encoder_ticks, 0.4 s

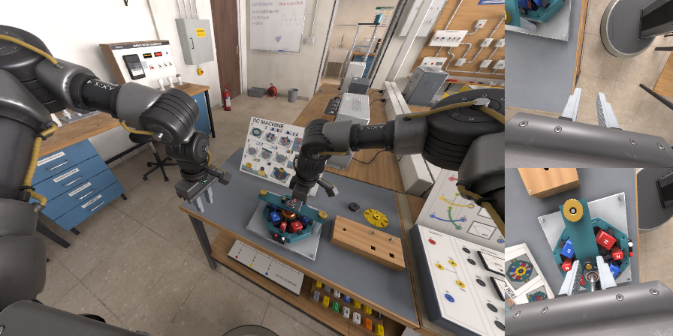R joints 106 6 -117 90 -64 15 100, 544 -77 131, 1 0 -100, -96 29 -1, 29. L joints 121 33 -114 129 -69 16 -105, 421 221 217, 0 0 -100, -94 34 0, 29. Torso joints 725. Base. Camera 133 16 631, 75 15 -65, 19 -98 0
3254,2121,712,3068,1314,2224,3187,29,3426,2419,749,3520,1264,2230,849,29,725,0,0,2048

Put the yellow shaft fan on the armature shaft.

3278,2128,726,3078,1298,2244,3189,29,3426,2419,750,3522,1264,2230,850,29,725,0,0,2048
